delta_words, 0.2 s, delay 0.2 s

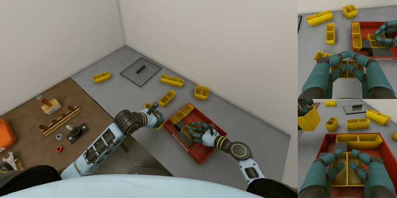R 230 606 224, -54 55 64, 77 1 64, 18, tips 19 -17 131, 19 17 131, -19 15 131, -19 -15 131. L 44 537 259, 54 72 44, 63 0 -78, 0, tips 19 7 129, 19 -4 128, -19 -7 131, -19 7 131. Base. Head 3 56. Camera 672, 0 83 56, 100 0 0

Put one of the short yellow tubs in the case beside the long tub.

R right 24 up 48 away 51 tipnear 2 tipright 2 open 1t500500500i500500500m500501500r500499500 L right 77 down 6 near 7 tipleft 1t500496498i500506497m500513493r500487493 B500500500 E500500
